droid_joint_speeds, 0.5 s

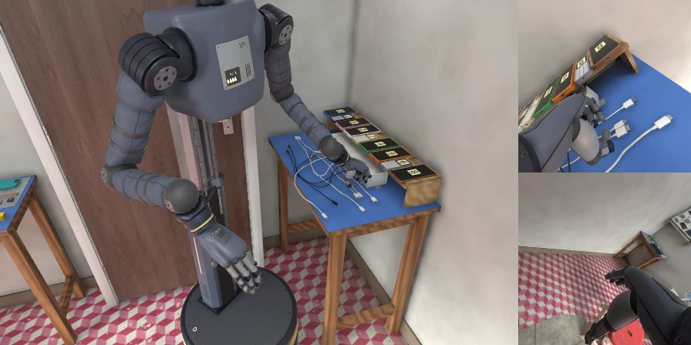R joints -28 13 17 131 29 -70 -14, 340 -300 209, 0 0 -100, 99 17 0, 96, tips 15 -12 123, 21 106 124, 4 106 125, -13 107 122, -28 104 102. L joints -22 31 -16 99 -22 -65 94, 328 395 41, 4 6 -100, -55 -83 -7, 7, tips 17 -31 107, 18 -63 108, 6 -43 75, -10 -40 66, -22 -39 60. Torso joints 927. Base. Camera 752 -673 830, -55 64 -54, 78 62 -5

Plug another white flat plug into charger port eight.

[0.00, 0.00, 0.00, 0.00, 0.00, 0.00, 0.00, 0.00, 0.000, 0.000, 0.000, 0.000, 0.000, 0.000, 0.000, 0.000, 0.000, 0.000, 0.000, 0.000, 0.000, 0.000, 0.000, -0.07, 0.05, -0.04, -0.05, -0.06, 0.20, 0.03, 0.92, 0.000, 0.000, 0.000, 0.000, 0.000, 0.000, 0.000, 0.000, 0.000, 0.000, 0.000, 0.000, 0.000, 0.000, 0.000, -0.001, 0.000, 0.000, 0.000]
